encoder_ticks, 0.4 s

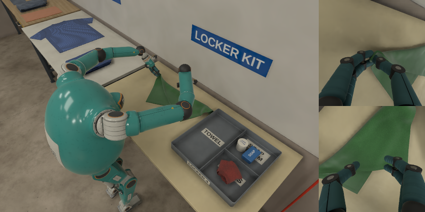R joints 81 35 -58 71 -107 86 -14, 589 -93 910, 13 9 -99, -45 -88 -15, 55, tips 0 -37 145, 12 36 146, -12 36 146. L joints 70 52 -62 59 -81 55 -78, 654 256 856, 33 -39 -86, -7 -92 39, 0, tips 0 6 145, 12 -5 147, -12 -2 147. Torso joints 477. Base. Camera -166 -784 1856, 43 55 -72, 76 -64 -3
2969,2447,1393,2854,831,3027,1890,55,0,-37,145,12,36,146,-12,36,146,2850,2645,1345,2719,1128,2668,1164,0,0,6,145,12,-5,147,-12,-2,147,477,0,0,2048

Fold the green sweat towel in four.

3025,2296,1367,2787,843,3125,2201,55,0,-36,145,12,36,146,-12,36,146,2850,2645,1345,2720,1128,2668,1164,0,0,-20,128,12,17,134,-12,19,134,477,0,0,2048
